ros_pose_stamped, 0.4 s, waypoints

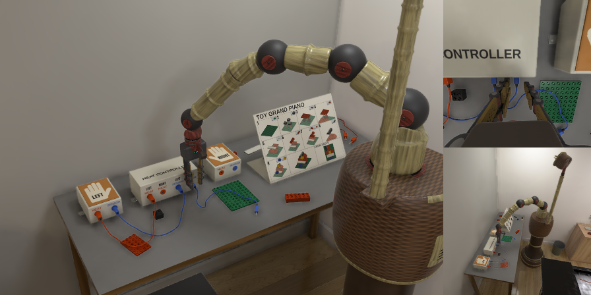R 686 313 69, -1 0 -100, -15 -99 0, 33. Base. Camera -597 1283 1207, 64 -56 -52, -66 -75 0
pose: {position: {x: 0.6861, y: 0.3128, z: 0.0689}, orientation: {x: 0.997, y: -0.076, z: -0.003, w: 0.002}}
gripper: {position: 0.0328}
base: {forward: 0.0000, left: 0.0000, turn_left: 0.000}

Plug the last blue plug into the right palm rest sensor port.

pose: {position: {x: 0.6527, y: 0.2983, z: 0.0950}, orientation: {x: 0.995, y: 0.103, z: -0.002, w: 0.002}}
base: {forward: 0.0001, left: 0.0000, turn_left: -0.001}
